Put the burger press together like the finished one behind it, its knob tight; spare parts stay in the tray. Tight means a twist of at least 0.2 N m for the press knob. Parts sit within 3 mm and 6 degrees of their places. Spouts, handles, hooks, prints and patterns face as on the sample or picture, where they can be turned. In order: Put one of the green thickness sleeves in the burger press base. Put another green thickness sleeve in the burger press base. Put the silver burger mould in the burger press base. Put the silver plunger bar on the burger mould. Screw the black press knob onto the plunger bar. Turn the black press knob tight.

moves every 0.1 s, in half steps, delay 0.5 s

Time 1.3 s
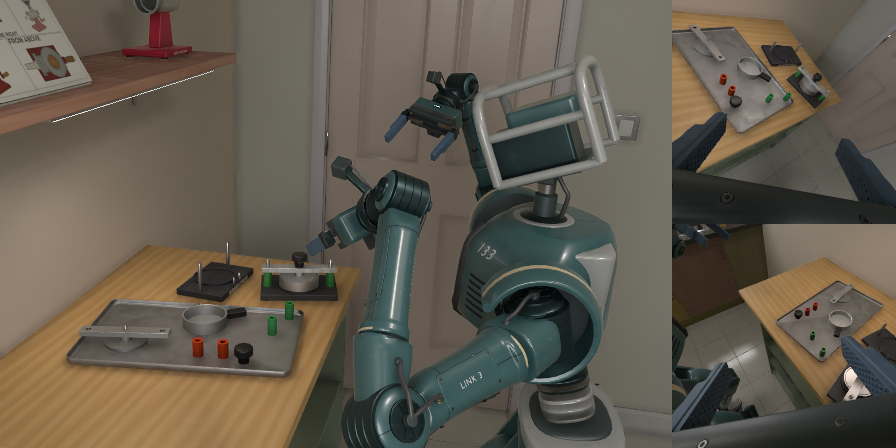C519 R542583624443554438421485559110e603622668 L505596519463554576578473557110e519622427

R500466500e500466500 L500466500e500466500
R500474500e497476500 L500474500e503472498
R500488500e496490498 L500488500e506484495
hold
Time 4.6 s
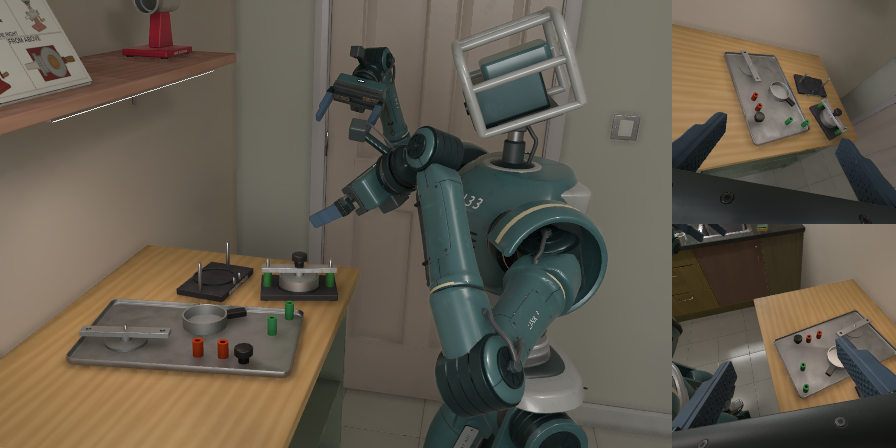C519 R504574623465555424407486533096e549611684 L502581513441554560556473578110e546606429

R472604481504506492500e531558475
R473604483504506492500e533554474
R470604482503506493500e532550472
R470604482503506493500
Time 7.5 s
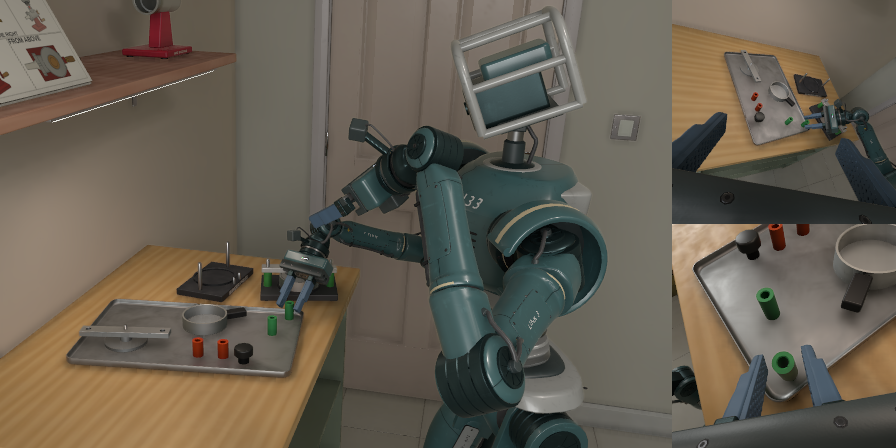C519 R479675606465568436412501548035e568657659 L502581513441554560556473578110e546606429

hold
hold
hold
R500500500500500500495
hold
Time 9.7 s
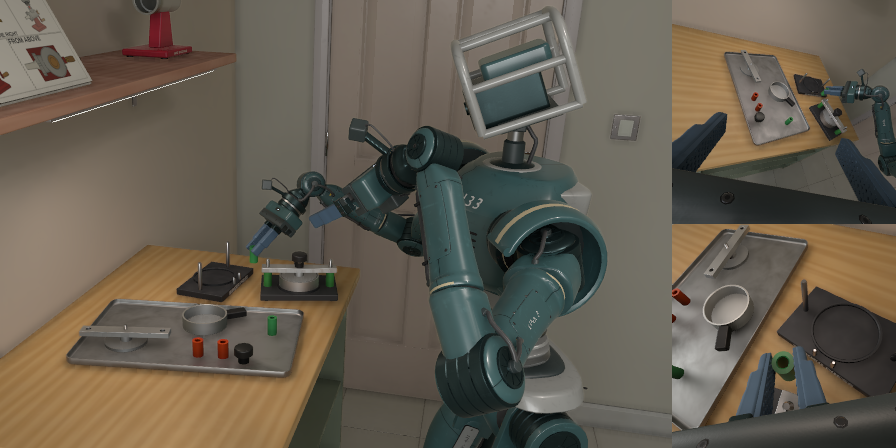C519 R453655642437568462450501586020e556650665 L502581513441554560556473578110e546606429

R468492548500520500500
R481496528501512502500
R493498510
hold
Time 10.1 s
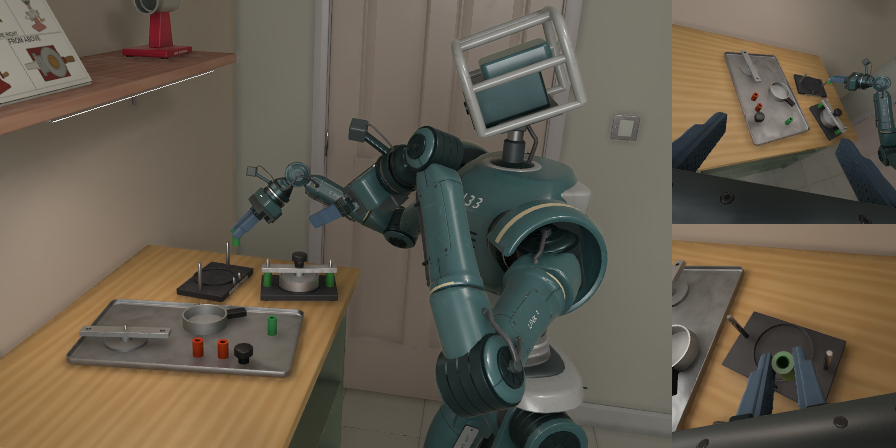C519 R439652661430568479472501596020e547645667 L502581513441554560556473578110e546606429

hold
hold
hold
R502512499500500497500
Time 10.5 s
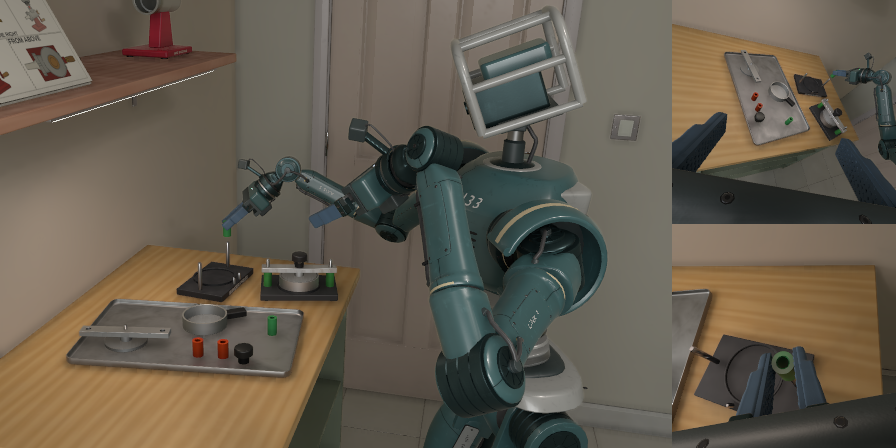C519 R433650670428568488484501599020e542642668 L502581513441554560556473578110e546606429

R503522500
R503524500
R500518500
R500514500
R500516500
R500526500e500514490
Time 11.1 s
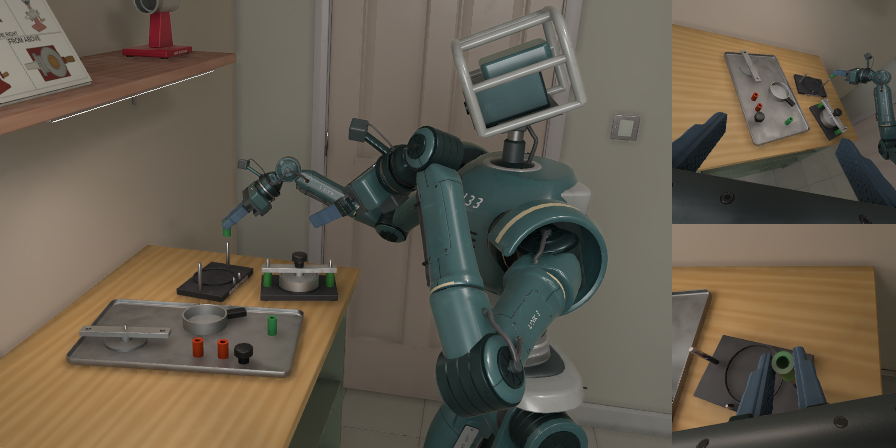C519 R433651670428568488484501599020e542642667 L502581513441554560556473578110e546606429

R500538500
R500546500
R500550500
R500548500
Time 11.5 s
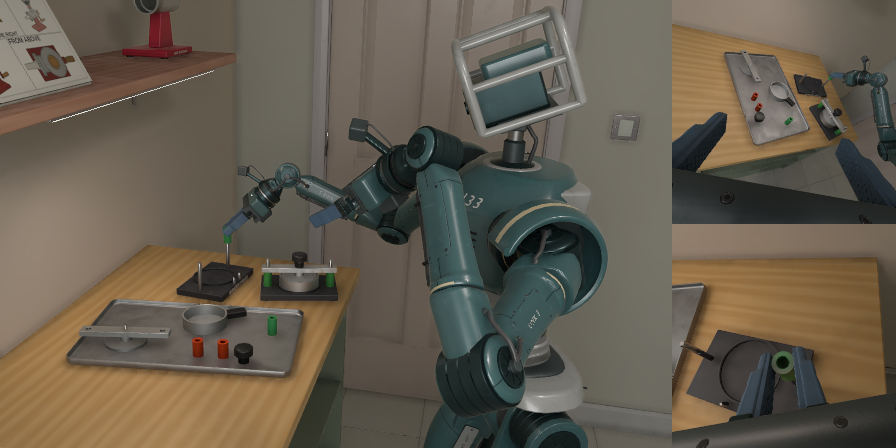C519 R434655670428569488484501599020e543643667 L502581513441554560556473578110e546606429

R500542500
R502528499
R500518500
R500508500
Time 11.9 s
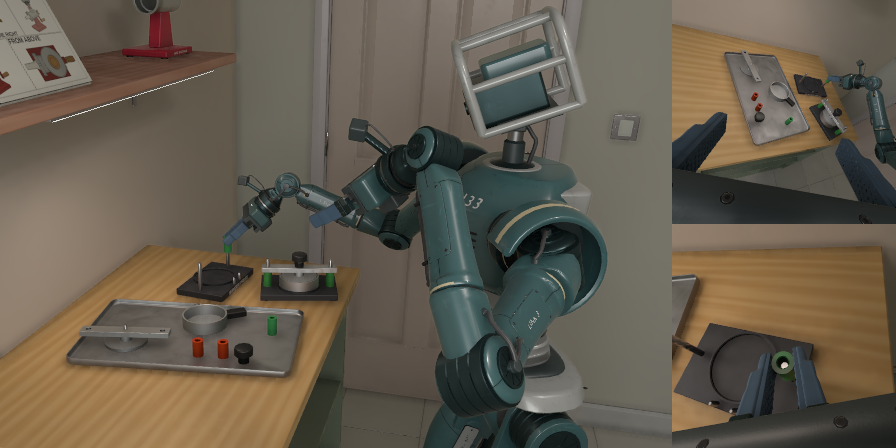C519 R434662670429569488484501599020e544646665 L502581513441554560556473578110e546606429

hold
R500502500500500497500
hold
hold
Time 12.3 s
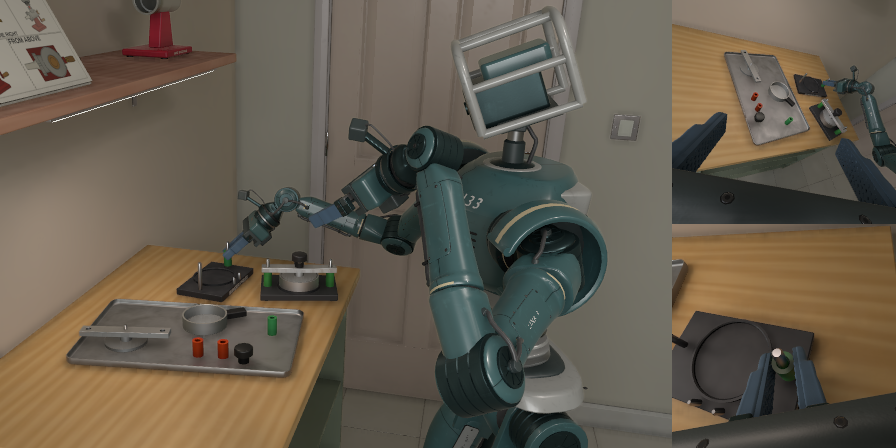C519 R434671670428569488484501599020e545649663 L502581513441554560556473578110e546606429

R500502500500500500516
hold
hold
hold
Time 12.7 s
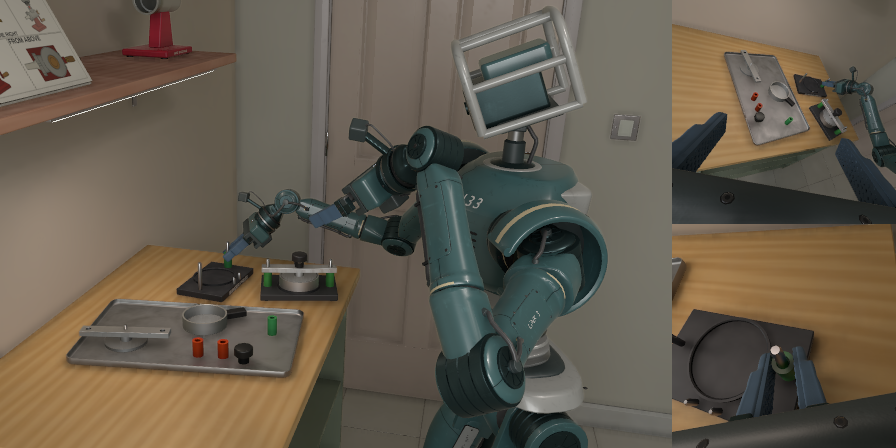C519 R434672670429569488484501599020e545649663 L502581513441554560556473578110e546606429

R500496500
R500482500
R500464500
R502440496500496500500e491484511
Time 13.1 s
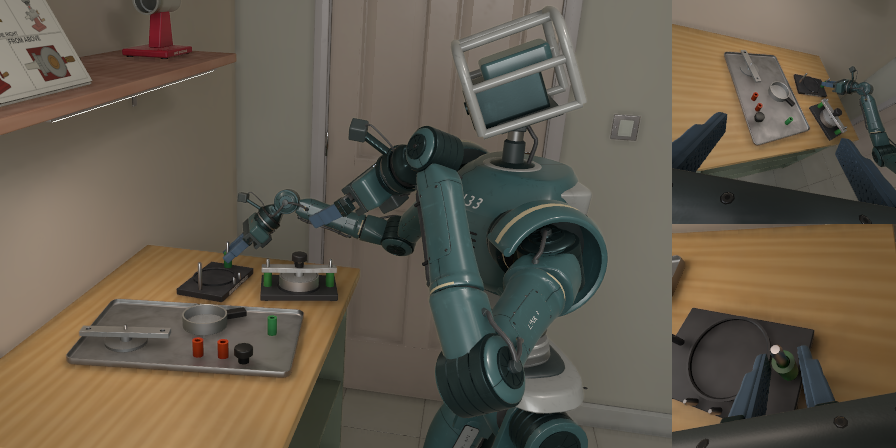C519 R434672670429569488484501599033e545649663 L502581513441554560556473578110e546606429

R505422486500492500500e489478515
R514416465500490500500e494478516
R525424445500488500500e502486513
R534452424500488500500
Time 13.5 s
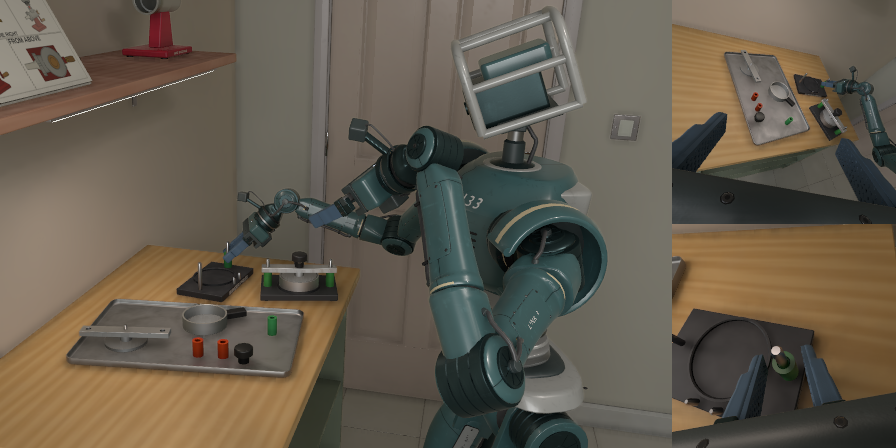C519 R434671670429569488484501599036e545649663 L502581513441554560556473578110e546606429

R541482409500488500500
R543510402499488498500
R543522402497488500500
R544526404498488501500e528532477
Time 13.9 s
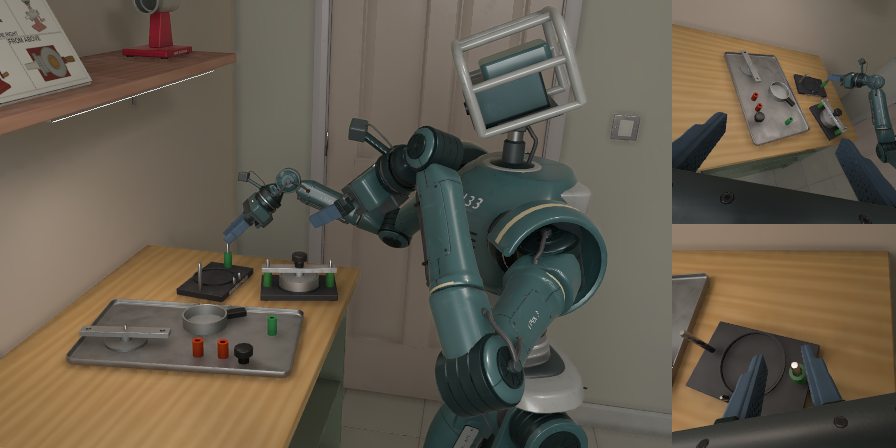C519 R435656666429569485480500598036e543644666 L502581513441554560556473578110e546606429

R544526404500488500500e526532474
R543526405500488500500
R541526404500488500500
R543526402500488500500
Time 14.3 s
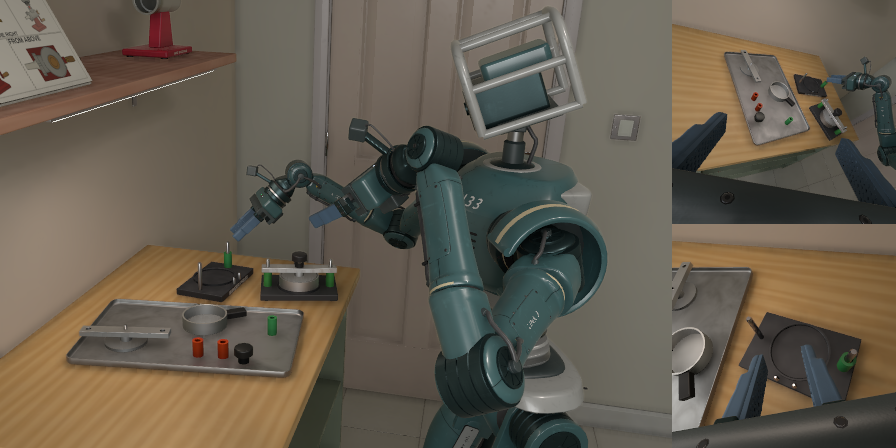C519 R444650648431569479472500596036e548646666 L502581513441554560556473578110e546606429

R544524404500488500500
R544526404499488498500
R543526405499488498500
R540524412500488500500
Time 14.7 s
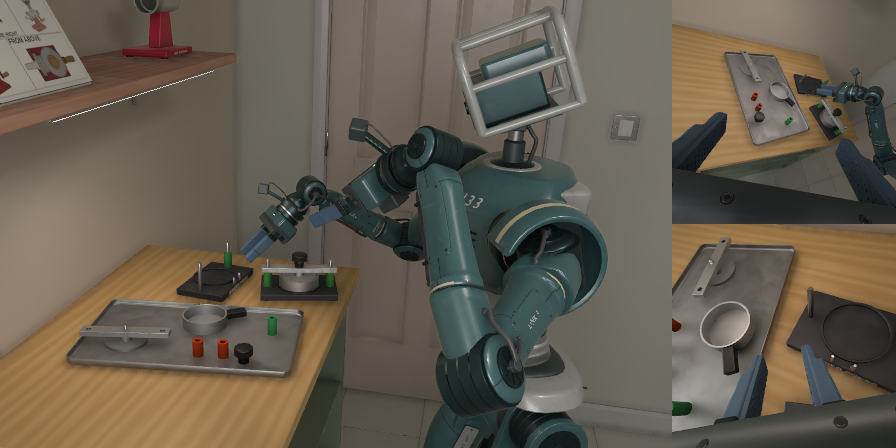C519 R453655628433569473464500593036e553653661 L502581513441554560556473578110e546606429

R536522420500490500500e509528464
R527516439498492501500
R518510460
R510506480500496500500
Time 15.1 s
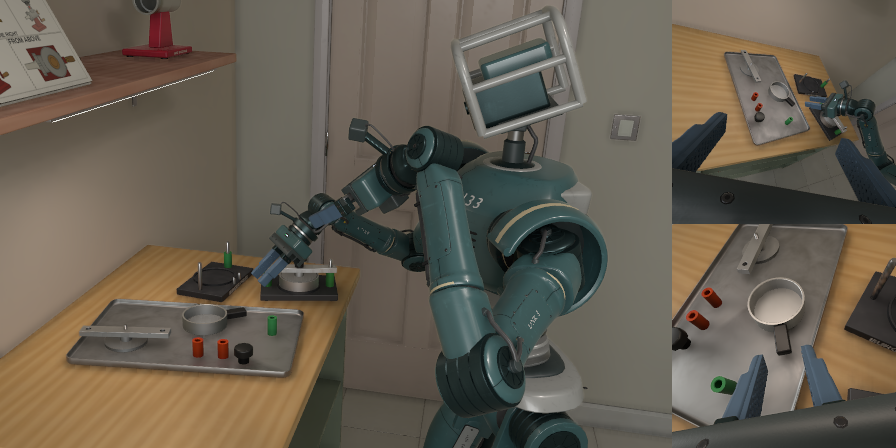C519 R463661607435569468456501590036e557658656 L502581513441554560556473578110e546606429

hold
hold
hold
R497514500
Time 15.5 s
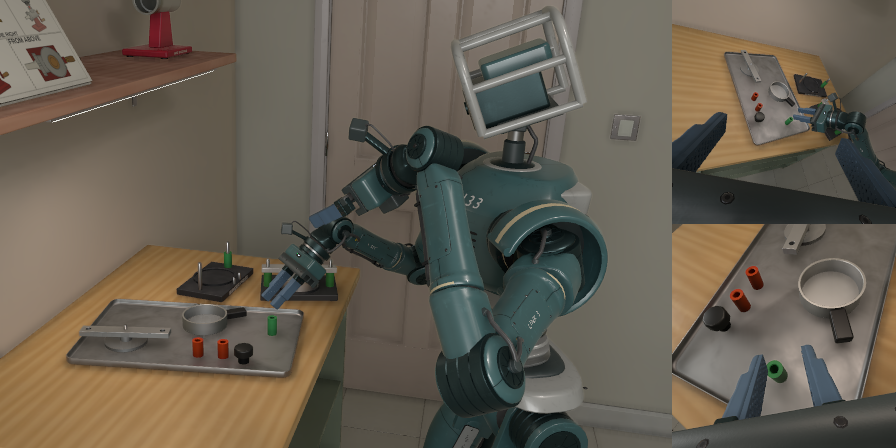C519 R470665591437569463450501586036e558663650 L502581513441554560556473578110e546606429

R496528498
R495532496
R496530498
R496528498
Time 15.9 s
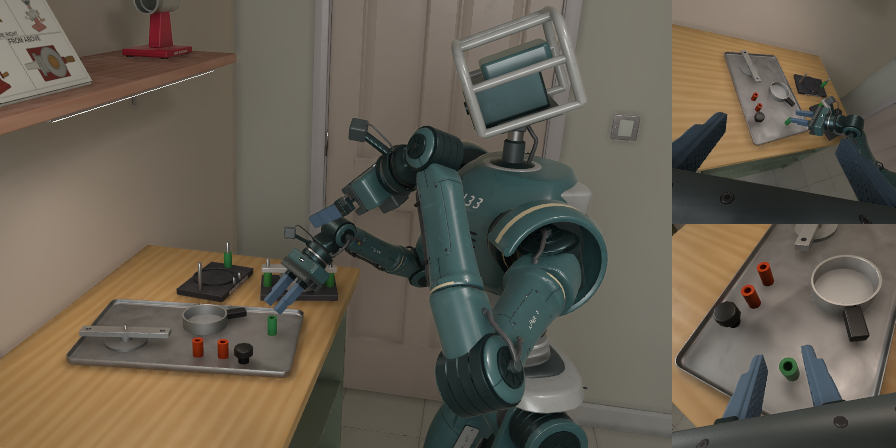C519 R472666588438569462448500586036e559663649 L502581513441554560556473578110e546606429

R498522497
R499512498
R500504500
hold
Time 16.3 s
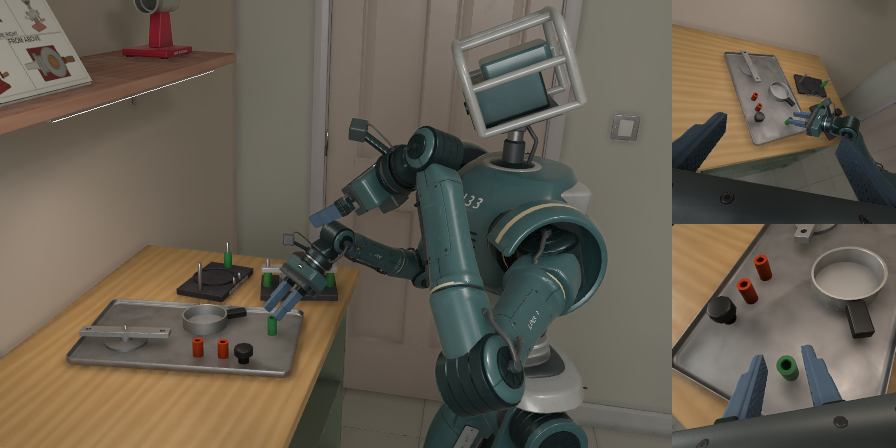C519 R471670588438569462448501586036e560664648 L502581513441554560556473578110e546606429

hold
R500500500500500500481
hold
hold
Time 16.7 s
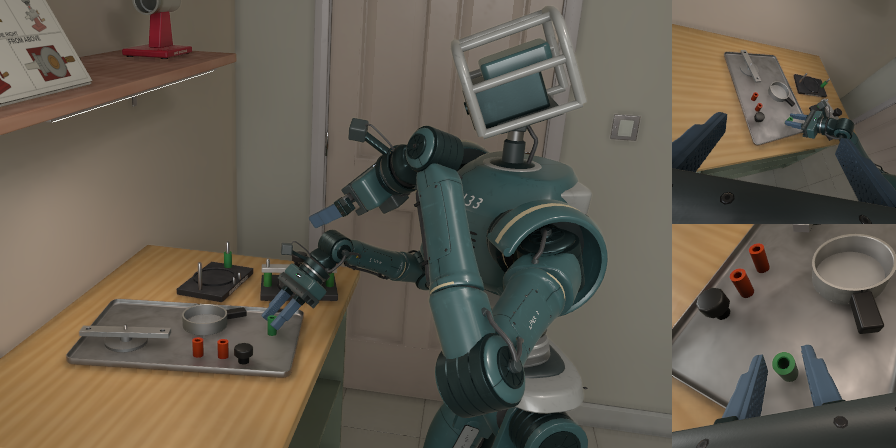C519 R470675587438569462448501586036e562665647 L502581513441554560556473578110e546606429

hold
R500496500
R498484501
R495470504500502500496
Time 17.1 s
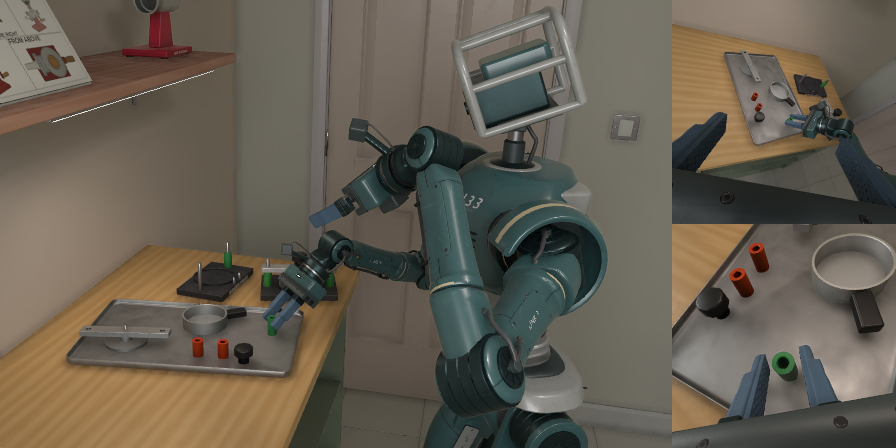C519 R470675587438569462448501586027e562665647 L502581513441554560556473578110e546606429

R484456516500512500500
R469448529500524500500
R453448544500532500500
R442452556500534500500
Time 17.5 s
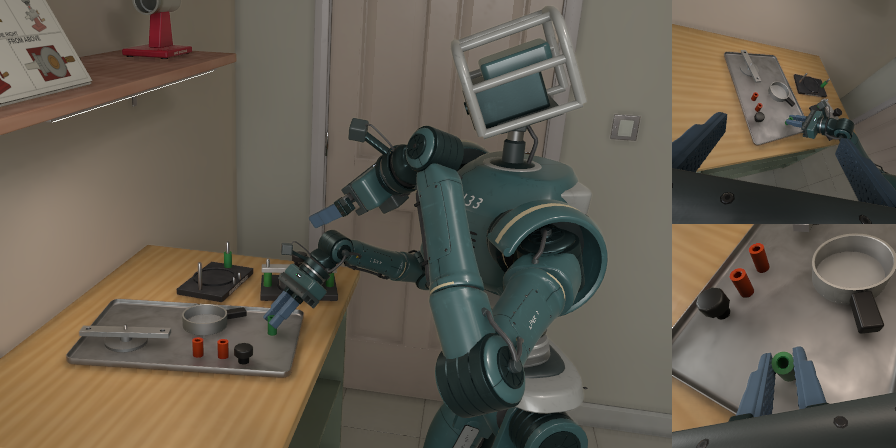C519 R470675587438569462448501586019e562665647 L502581513441554560556473578110e546606429

R435460564500536500500
R434468565500536500500
R434476565500536500500
R434480565500536500500e451474513
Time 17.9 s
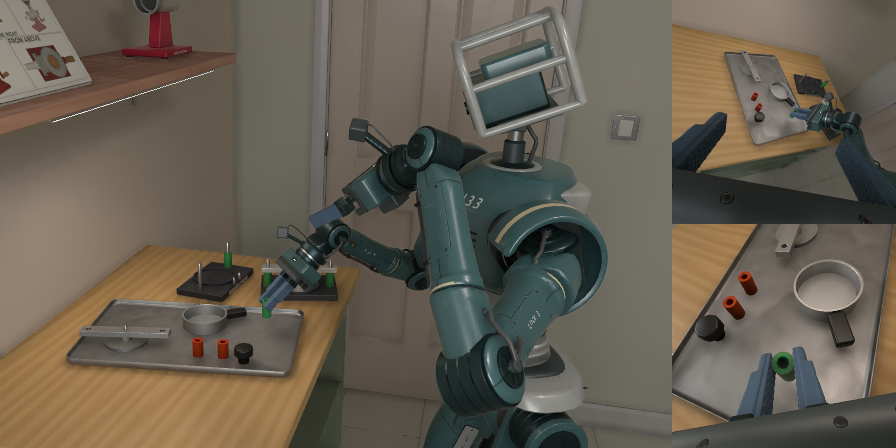C519 R464664593433569472461501592019e554665645 L502581513441554560556473578110e546606429

R433482568501536502500e448454540
R431482569501534502500e449442552
R433484568498534501500e448438547
R436484566498534501500e450438536
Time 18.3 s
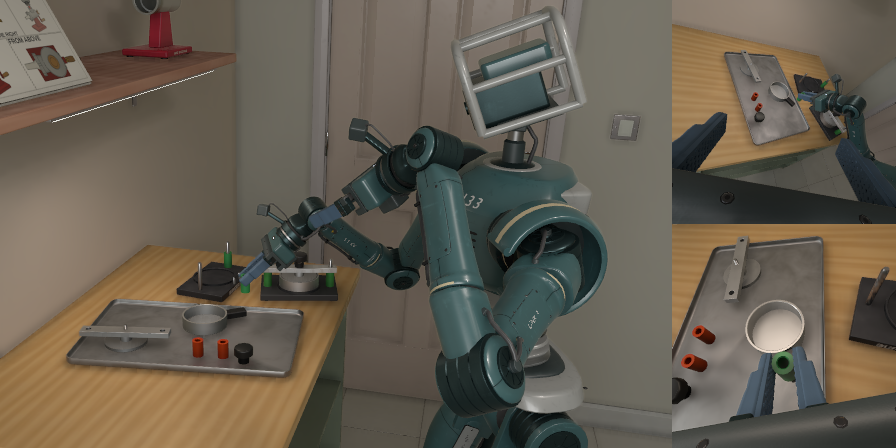C519 R452657605429569487483501599019e544663643 L502581513441554560556473578110e546606429

R441484562500532500500e454442526
R448486555500528500500e458448518
R462490542501522502500e469458512
R474492529501514502500e480468510
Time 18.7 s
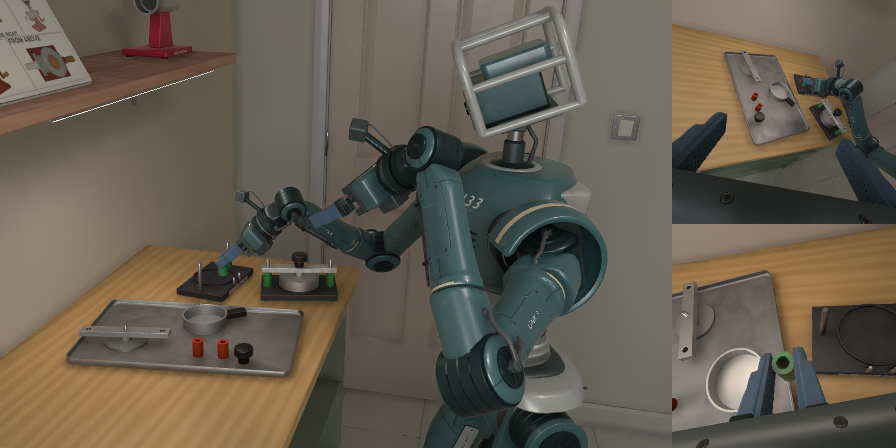C519 R437654619428569506509500600019e533655649 L502581513441554560556473578110e546606429

R488494514500508500500e489482505
hold
hold
hold
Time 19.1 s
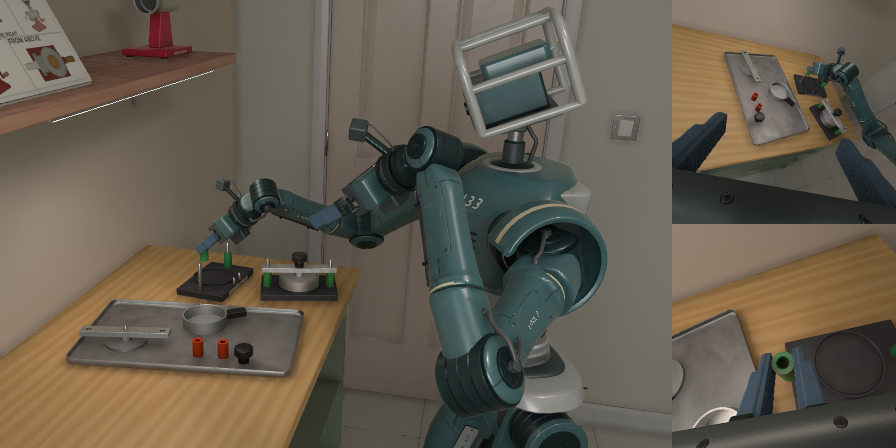C519 R425651632431569522531501595019e523642655 L502581513441554560556473578110e546606429

hold
R499512498
R500522497e505498506
R500524497e505492511
R500518500e505492511
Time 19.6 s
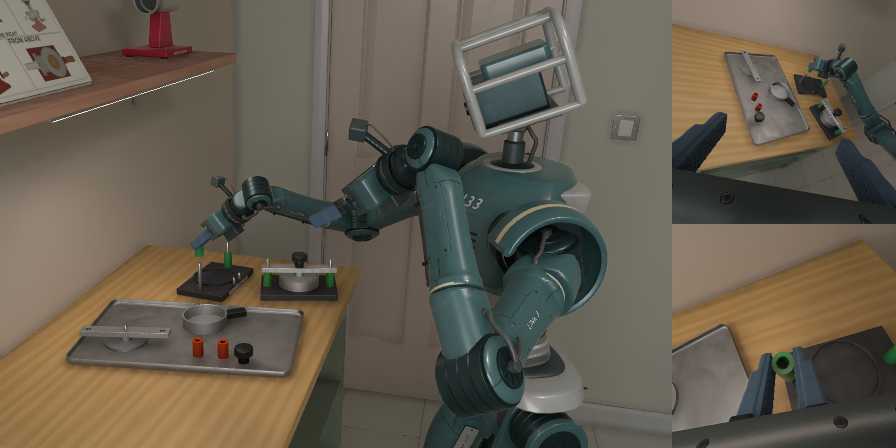C519 R423650634432569526536500593019e520638656 L502581513441554560556473578110e546606429

R500516500
R500518500
R500526500
R500538500
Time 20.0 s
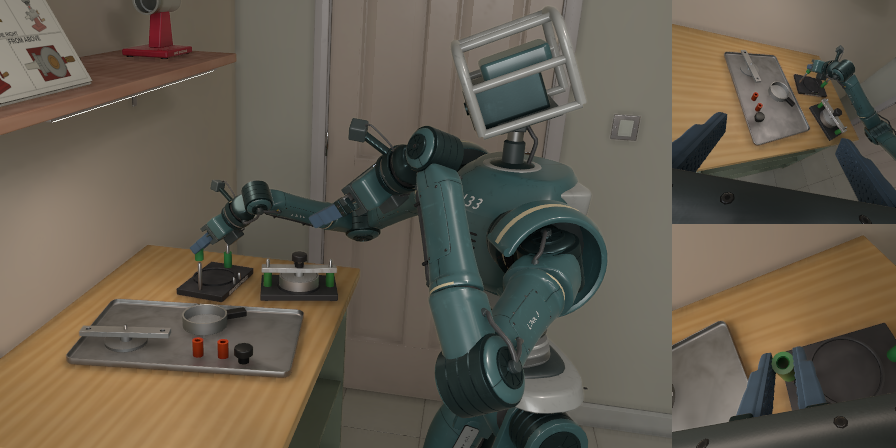C519 R423653634432569526536500593019e521638657 L502581513441554560556473578110e546606429

R500546500
R500550500
R500548500
R502542499
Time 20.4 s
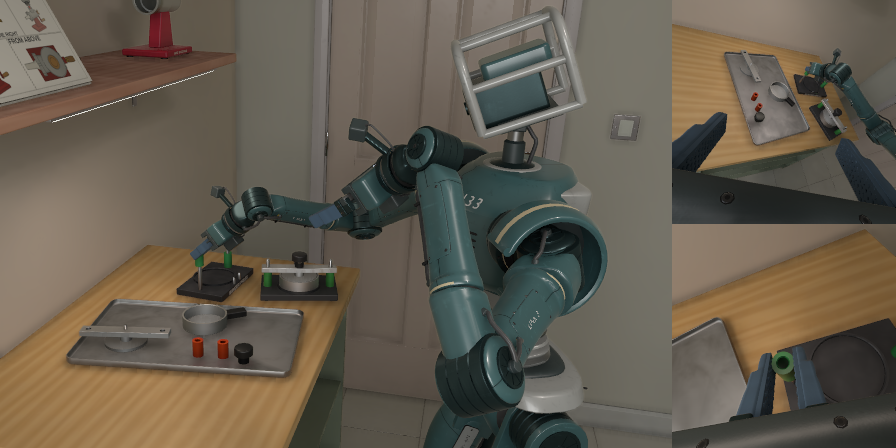C519 R422657634432569526536500593019e521638658 L502581513441554560556473578110e546606429

R500528500e504498505
R500518500e500492507
hold
hold
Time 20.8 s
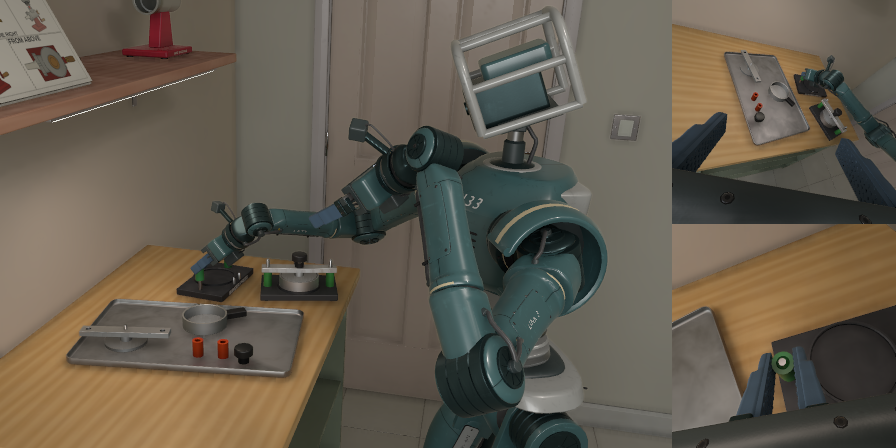C519 R423667634432569526536500593019e524640657 L502581513441554560556473578110e546606429

hold
R500502500500500500512
hold
hold
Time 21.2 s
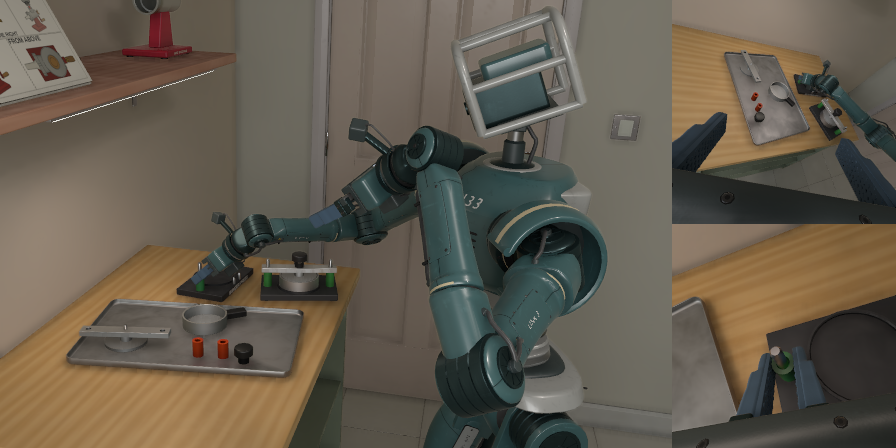C519 R423672634432569526536500593019e524641658 L502581513441554560556473578110e546606429

hold
R500490500
R499476498
R500452497
R504430492501502502500
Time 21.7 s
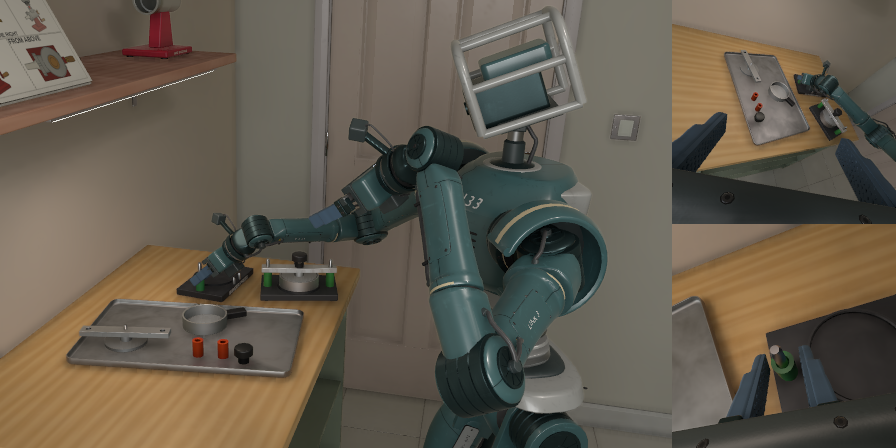C519 R423672634432569526536500593031e525641658 L502581513441554560556473578110e546606429

R515428472504504505500e484476504
R527442446504504505500e481478501
R538470426502504506500e478478496
R541504414502504506500e470468497
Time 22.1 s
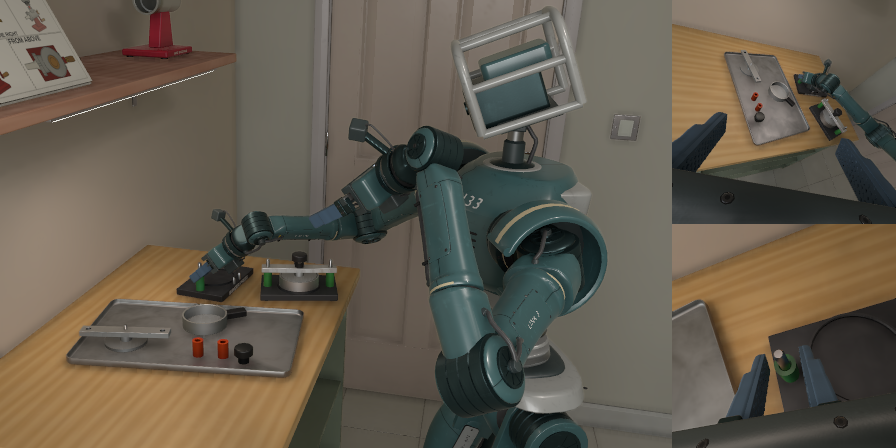C519 R423667634432569526536500593031e524639658 L502581513441554560556473578110e546606429

R541530416504504505500e465456496
R537542429502504503500e460454489
R527542449501504502500e466462487
R516540471501502502500e476472490
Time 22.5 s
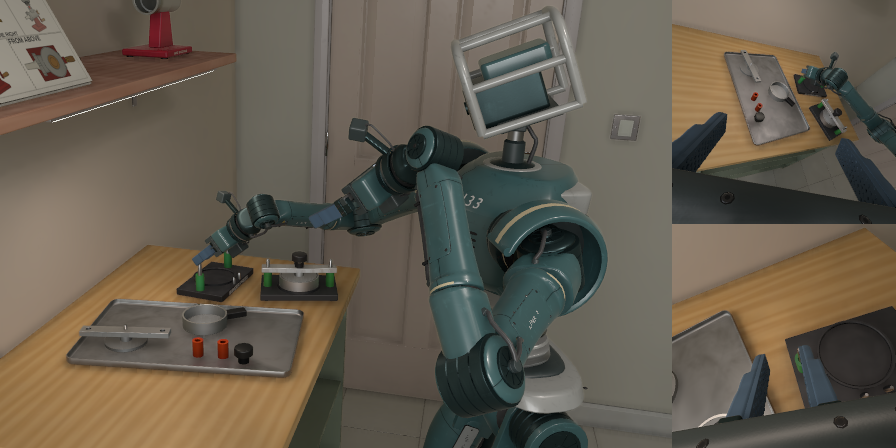C519 R427655626431566529538500592031e521636659 L502581513441554560556473578110e546606429

R506530488e486482495
hold
hold
R502500499
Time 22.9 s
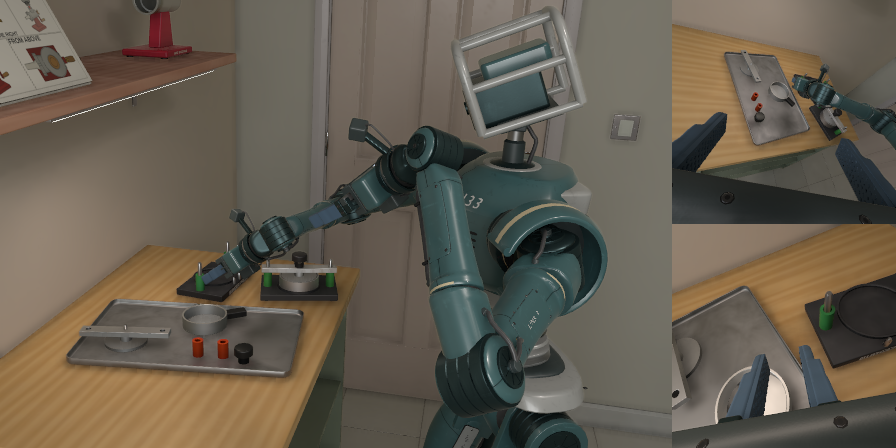C519 R435661609429562533541499591031e514628657 L502581513441554560556473578110e546606429

hold
hold
R500516500500500500489e497496500
R500532500e493490497
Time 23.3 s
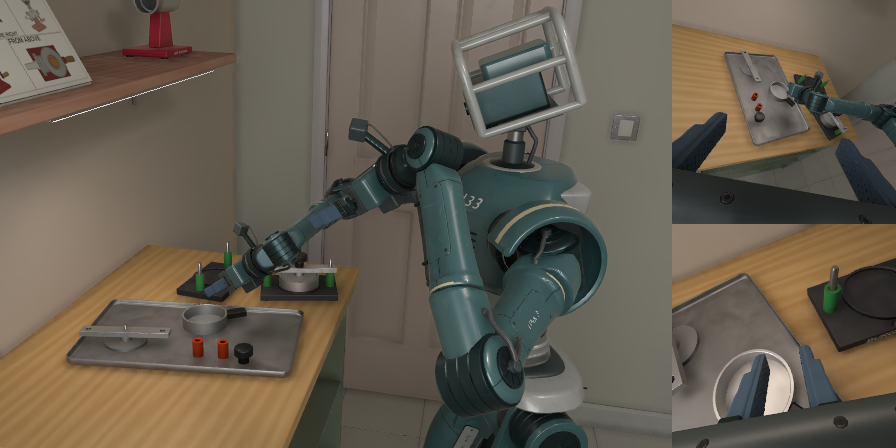C519 R437666607429562533542499591031e510624655 L502581513441554560556473578110e546606429

R500540500498502501500e492490496
R502538499e491490494
R502532499e494494495
R500524500e495496496
R500514503e496496498
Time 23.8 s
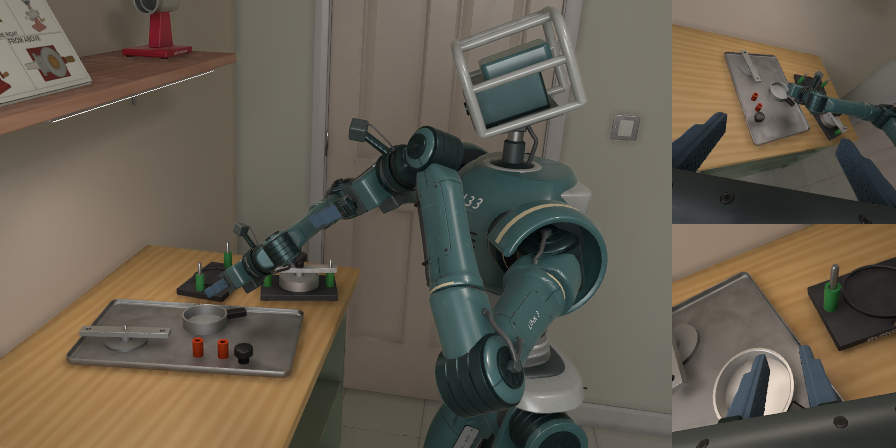C519 R437667607429562533542499591028e510624655 L502581513441554560556473578110e546606429

R500504500
hold
hold
hold
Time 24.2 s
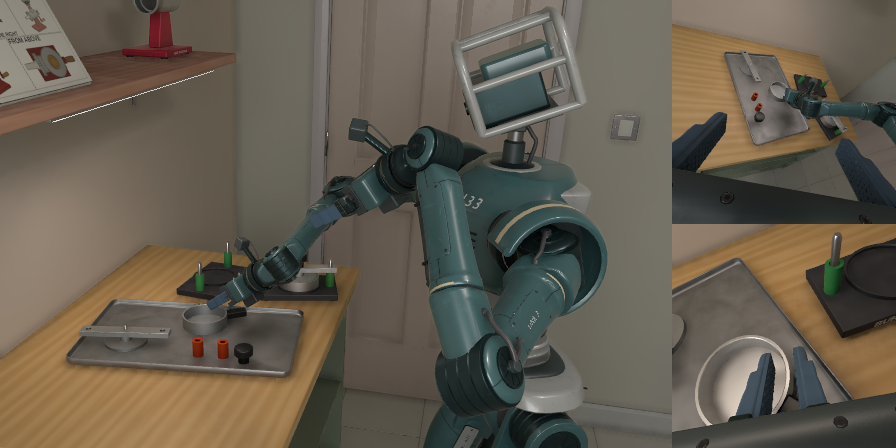C519 R437675607429562533543500591020e508622654 L502581513441554560556473578110e546606429

R500500500500500500480
hold
hold
hold
R500498500
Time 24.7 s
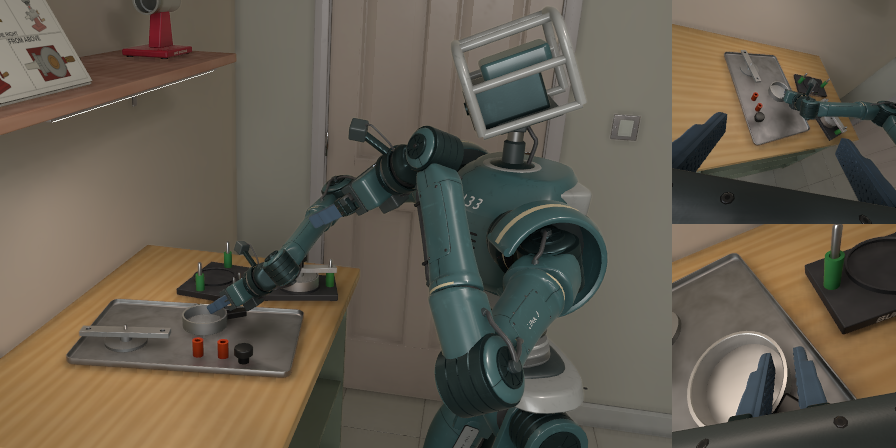C519 R437677607429562534543500590020e508621654 L502581513441554560556473578110e546606429

R500486500
R500468503499502498500
R501448522500510500500
R502434543500518500500
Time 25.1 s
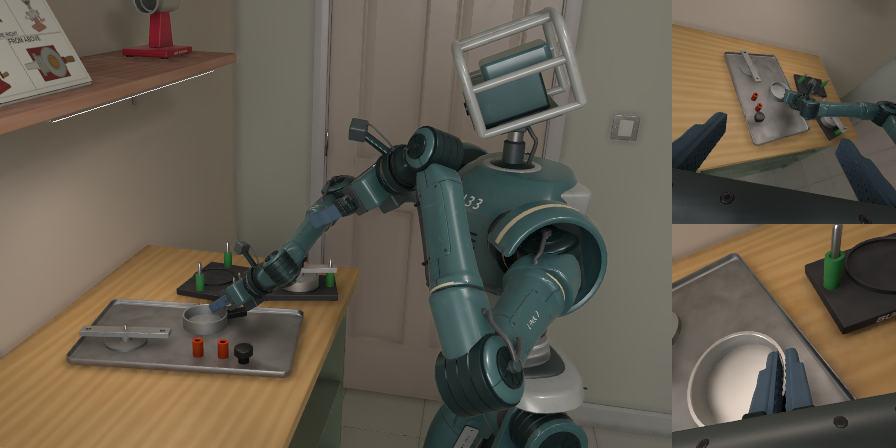C519 R437677607429562534543500590005e508621654 L502581513441554560556473578110e546606429

R502428560500524500500
R503426572500528500500
R503428576500528500500
R503430579500528500500
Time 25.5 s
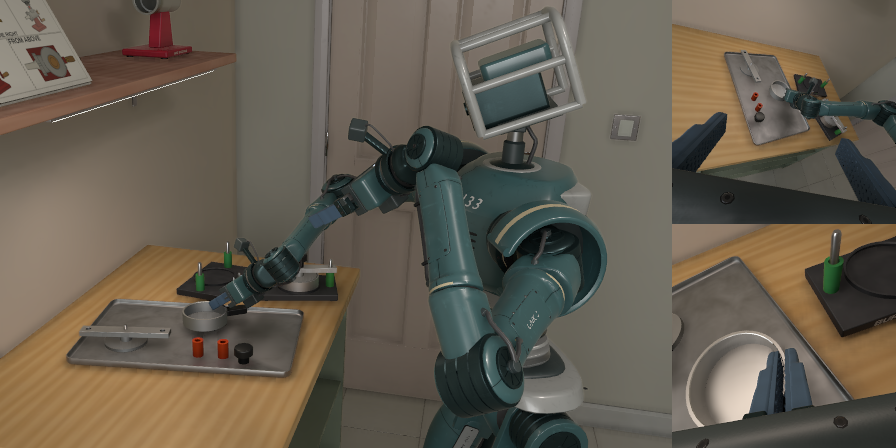C519 R437674607429562534543500590005e508620654 L502581513441554560556473578110e546606429

R504436584500528500500
R504446588500528500500
R505466595501528502500e524476527
R504490598501528502500
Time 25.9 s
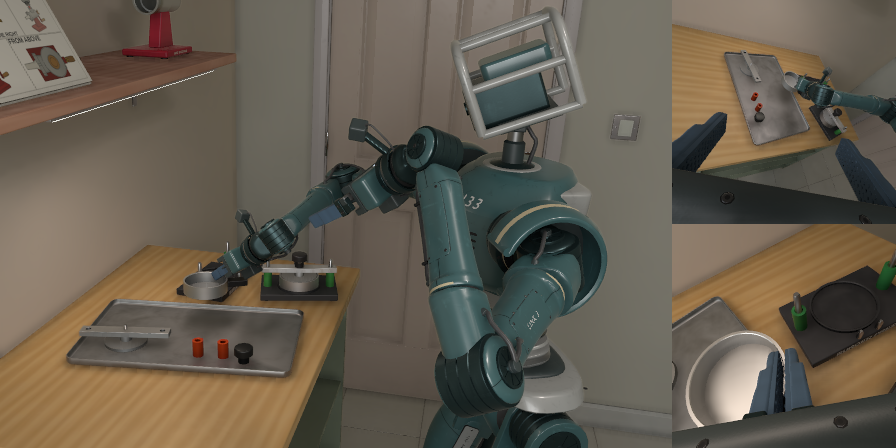C519 R437659619436562545557500582005e510614659 L502581513441554560556473578110e546606429

R504528588500528500500
R505562568500528500500
R504578544500526500500
R504578522500522500500
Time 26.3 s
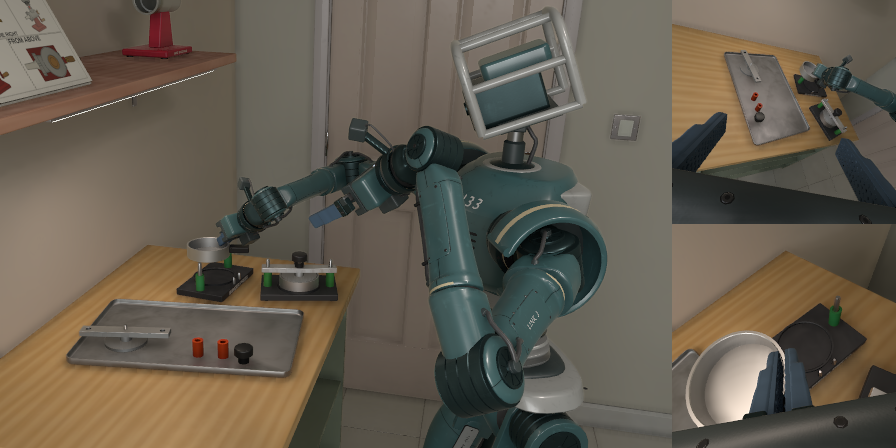C519 R438645639448562558574499567005e515607666 L502581513441554560556473578110e546606429

R503562508500516500500
R504542502500510500500
R502520499
R502504499498502501500
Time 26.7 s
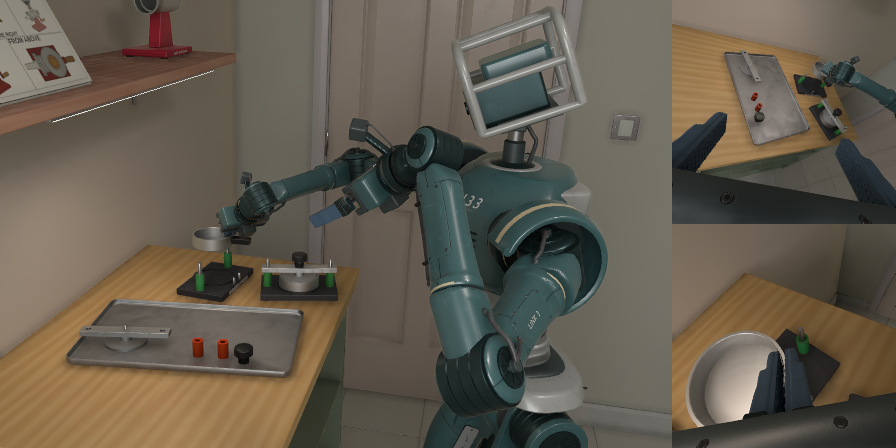C519 R439651655460562567585499552005e517609668 L502581513441554560556473578110e546606429

hold
hold
R500510500502502499500
R500522497
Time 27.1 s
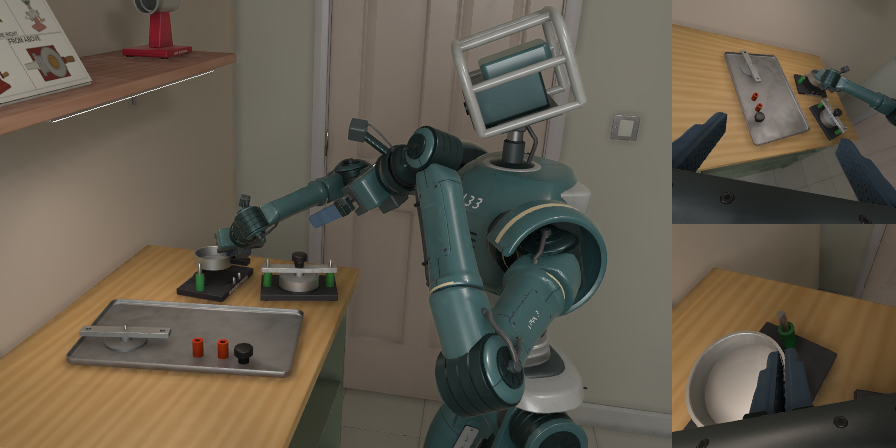C519 R439664659469562572591499541005e515614664 L502581513441554560556473578110e546606429

R500528497503502498500
R502524499
R500518500
R500514500
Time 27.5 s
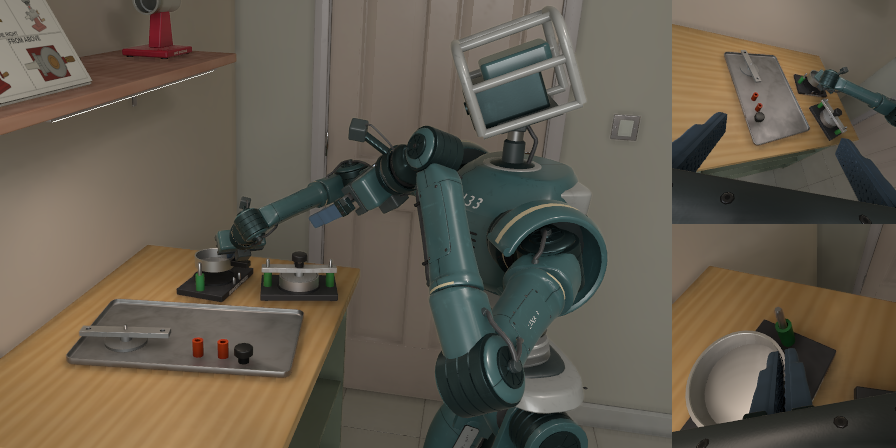C519 R440665658469562572592499540005e515614664 L502581513441554560556473578110e546606429

R500512500
R500510500
hold
hold
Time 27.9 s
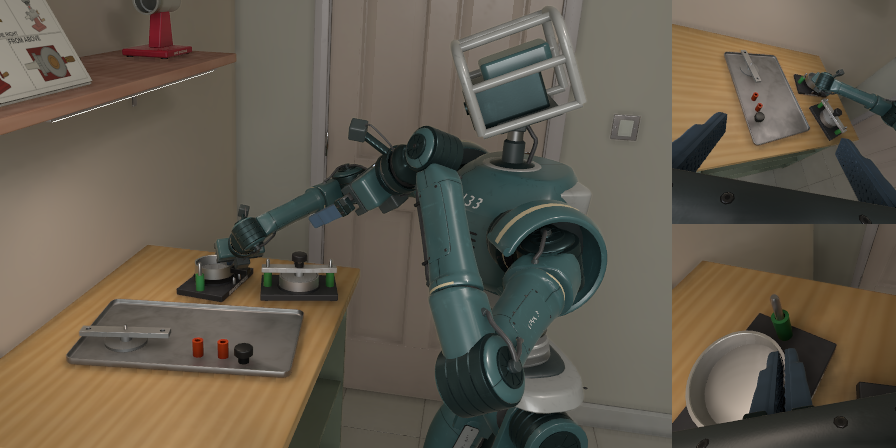C519 R440670658471562573592497538005e513617662 L502581513441554560556473578110e546606429

R502500499
hold
R500500500500502500518
hold
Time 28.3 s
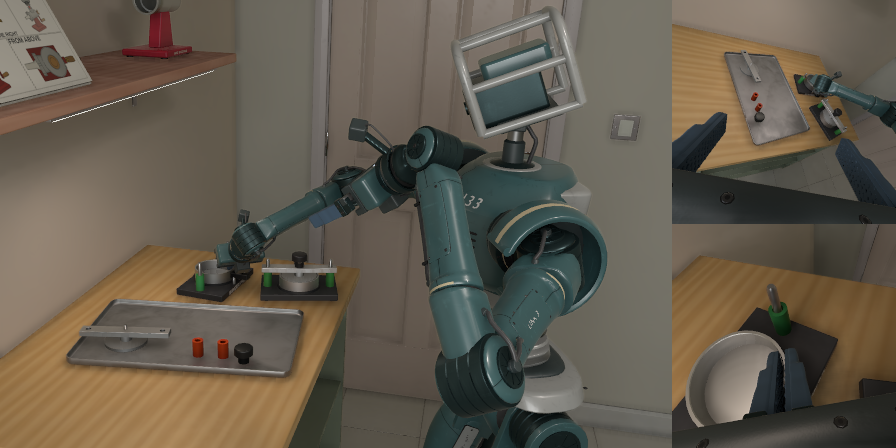C519 R440673658471562573592497538005e513618662 L502581513441554560556473578110e546606429

R500500500500500500500
hold
R500498500
R499482498
R495464494500496500500
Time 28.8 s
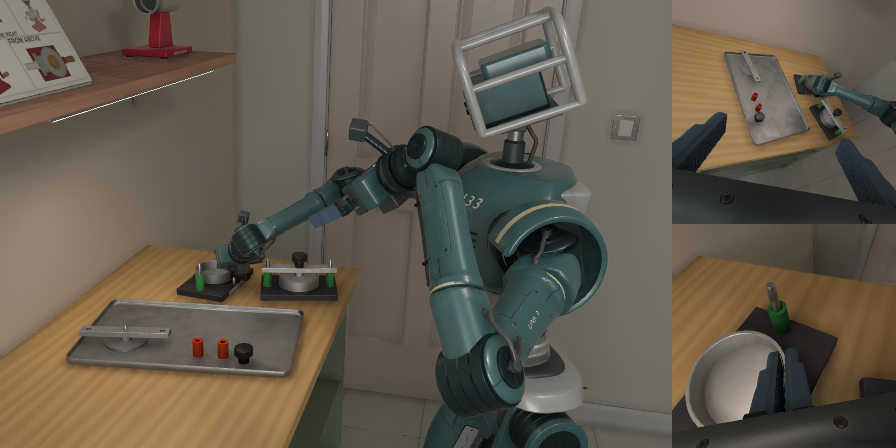C519 R440673658472561574593497538014e513618661 L502581513441554560556473578110e546606429

R484446474500486500500
R472438451497476500500
R460438428497470500500e483476490
R454448412497466500500e470478475
